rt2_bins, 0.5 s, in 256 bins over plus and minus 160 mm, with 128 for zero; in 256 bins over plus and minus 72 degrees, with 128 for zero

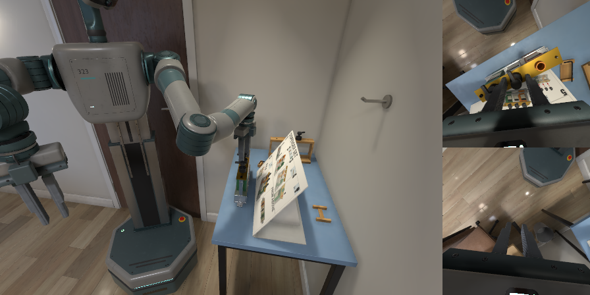R 582 -58 1066, 0 0 -100, -36 93 1, 26. L 239 535 926, 0 0 -100, -71 70 0, 47. Base. Camera 1012 246 1431, -85 20 -48, 23 97 -1

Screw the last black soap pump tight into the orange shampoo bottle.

0 128 128 128 128 128 128 202 111 171 168 128 128 139 162 128 128 128
